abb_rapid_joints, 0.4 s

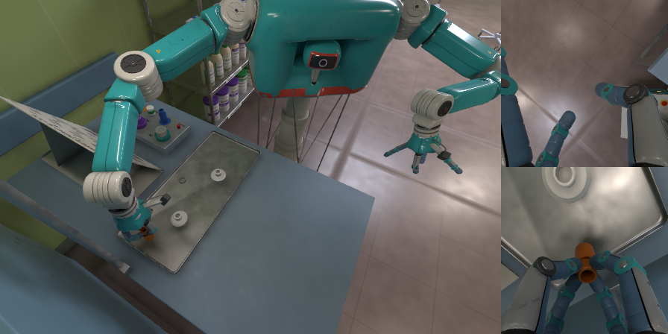R joints 56 67 -65 54 92 -75 25, 508 -572 936, 1 0 -100, 88 -48 1, 15, tips 0 -13 122, 16 0 123, 0 16 123, -12 0 122. L joints 58 56 -63 123 -124 103 25, 419 273 993, 27 28 -92, 66 -75 -4, 36, tips 0 25 124, 96 0 108, 0 -24 123, -96 0 108. Torso joints 538. Base. Camera 793 -333 1578, -58 10 -81, 13 99 3
T_ROB_R: MoveAbsJ [55.7,67.3,-64.8,53.7,91.9,-75.2,25.3], vmax, fine, tool0;
T_ROB_R: g_MoveTo 14.9;
T_ROB_R: Set_thumb [0.0,-12.5,122.4];
T_ROB_R: Set_index [16.5,0.0,122.9];
T_ROB_R: Set_middle [0.0,15.8,122.9];
T_ROB_R: Set_ring [-12.3,0.0,121.6];
T_ROB_L: MoveAbsJ [57.6,56.3,-62.8,123.4,-124.3,102.7,24.7], vmax, fine, tool0;
T_ROB_L: g_MoveTo 35.6;
T_ROB_L: Set_thumb [0.0,24.9,123.6];
T_ROB_L: Set_index [96.5,0.0,108.3];
T_ROB_L: Set_middle [0.0,-24.1,123.4];
T_ROB_L: Set_ring [-96.3,0.0,108.4];
Set_torso [538.1];
Set_base [0.0,0.0,0.0];

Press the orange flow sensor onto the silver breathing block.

T_ROB_R: MoveAbsJ [57.1,80.7,-61.8,71.7,95.0,-81.5,39.1], vmax, fine, tool0;
T_ROB_R: g_MoveTo 0.6;
T_ROB_R: Set_thumb [0.0,2.5,113.7];
T_ROB_R: Set_index [-8.5,0.5,108.0];
T_ROB_R: Set_middle [1.0,-9.2,107.9];
T_ROB_R: Set_ring [5.5,0.0,110.9];
T_ROB_L: MoveAbsJ [57.6,56.3,-62.8,123.5,-124.3,102.7,24.7], vmax, fine, tool0;
T_ROB_L: g_MoveTo 36.2;
T_ROB_L: Set_index [96.0,0.0,108.6];
T_ROB_L: Set_middle [0.0,-24.9,123.5];
